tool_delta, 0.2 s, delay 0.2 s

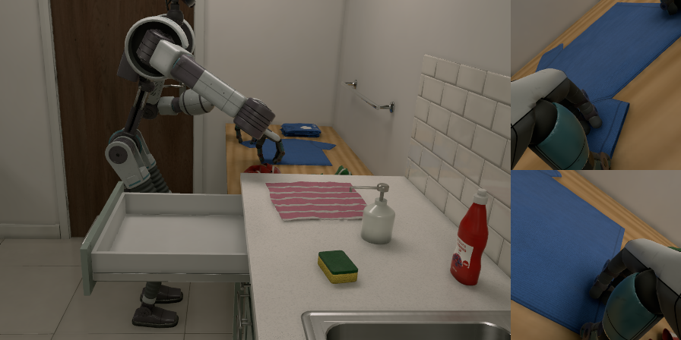R 94 682 2107, -1 100 -1, 100 1 6, 38, tips 22 29 153, 30 87 154, 5 87 154. L -15 681 2401, 0 100 0, -99 0 16, 38, tips 21 -29 153, 30 -87 154, 6 -88 154. Base. Camera 1503, 2 33 94, 100 -5 0

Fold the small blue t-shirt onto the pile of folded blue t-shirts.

R500503502501500500462t504539487i499474492m501485495 L500495501500500500462t504461487i500525493m500514496 B500500500
